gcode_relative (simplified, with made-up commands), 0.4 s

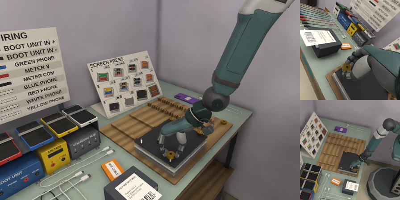R 429 357 101, -7 10 -99, 84 54 0, 22, tips 15 25 124, 24 63 125, 7 62 125. Base. Camera 83 735 563, 68 -57 -46, -63 -77 1

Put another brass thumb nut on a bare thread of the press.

G91 G1 X-0.2 Y-0.1 Z-11.3 A1.1 B0.9 C-2.3 S7.1
